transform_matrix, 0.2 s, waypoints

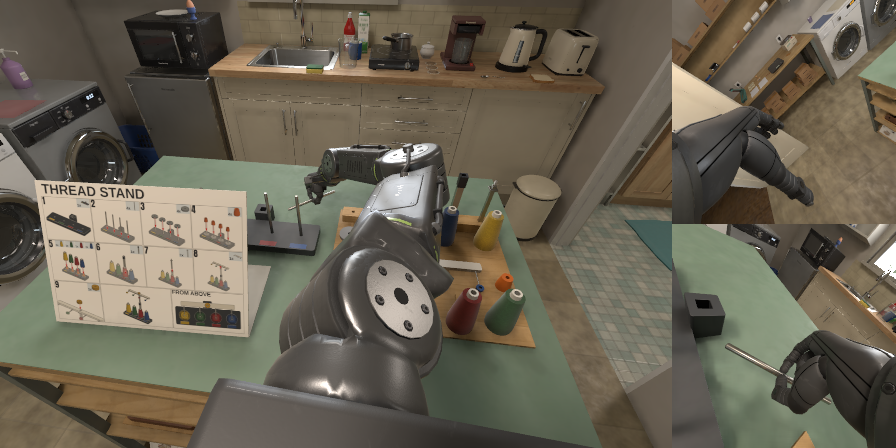R 258 -787 49, 13 9 -99, 59 -81 1, 0, tips 14 30 90, 16 45 92, 5 38 54, -8 35 49, -17 33 45. L 447 157 468, 0 0 -100, -100 0 0, 81, tips 13 10 103, 18 -89 104, 3 -90 105, -11 -90 102, -24 -88 86. Base. Head -80 42. Camera 66 -85 616, 13 -73 -67, -98 -17 0
right matrix: 0.799 0.588 0.128 0.258 0.582 -0.809 0.087 -0.787 0.155 0.006 -0.988 0.049; gripper: 0.000; thumb: 0.014 0.030 0.090; index: 0.016 0.045 0.092; middle: 0.005 0.038 0.054; ring: -0.008 0.035 0.049; little: -0.017 0.033 0.045
left matrix: 0.001 -1.000 -0.001 0.447 -1.000 -0.001 0.002 0.157 -0.002 0.001 -1.000 0.468; gripper: 0.081; thumb: 0.013 0.010 0.103; index: 0.018 -0.089 0.104; middle: 0.003 -0.090 0.105; ring: -0.011 -0.090 0.102; little: -0.024 -0.088 0.086
base: 0.000 0.000 0.000
head: -1.397 0.734

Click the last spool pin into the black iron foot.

right matrix: 0.779 0.624 0.055 0.252 0.626 -0.780 -0.009 -0.787 0.038 0.042 -0.998 0.101; thumb: 0.015 0.034 0.089; index: 0.016 0.041 0.090
left matrix: 0.001 -1.000 0.000 0.447 -1.000 -0.001 0.001 0.157 -0.001 0.000 -1.000 0.469
